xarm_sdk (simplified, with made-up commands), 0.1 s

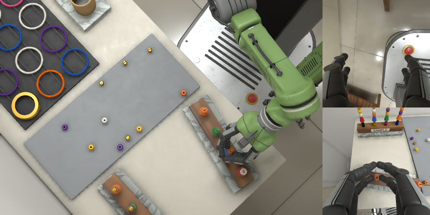R 439 127 902, 62 -15 -77, -23 -97 0, 0, tips 18 -5 146, 18 8 146, -18 14 147, -18 -13 147. L 140 240 393, -2 20 -98, 0 -98 -20, 126, tips 18 74 147, 18 -74 147, -18 -74 147, -18 74 147. Base. Camera 589 38 2146, -11 -9 -99, -59 81 0
right.set_servo_cartesian([439.3, 126.5, 902.2, 180.0, -39.6, -13.2])
right.set_gripper_position(0)
right.move_thumb(18.4, -5.3, 145.9)
right.move_index(18.4, 7.8, 146.1)
right.move_middle(-18.4, 14.1, 146.7)
right.move_ring(-18.4, -13.0, 146.8)
left.set_servo_cartesian([139.5, 239.7, 392.6, -168.3, 1.0, 0.3])
left.set_gripper_position(850)
left.move_thumb(18.4, 74.0, 146.6)
left.move_index(18.4, -74.1, 146.5)
left.move_middle(-18.4, -74.1, 146.5)
left.move_ring(-18.4, 74.1, 146.5)
base.move(0.0, 0.0, 0.0)

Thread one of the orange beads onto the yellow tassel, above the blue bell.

right.set_servo_cartesian([439.0, 126.8, 894.6, 180.0, -39.6, -13.2])
right.set_gripper_position(3)
right.move_thumb(18.4, -3.1, 144.9)
right.move_index(18.4, 4.1, 144.5)
right.move_middle(-18.4, 7.8, 144.4)
right.move_ring(-18.4, -6.5, 144.4)
left.set_servo_cartesian([139.5, 239.7, 392.6, -168.2, 1.0, 0.3])
base.move(-0.1, 0.3, 0.0)
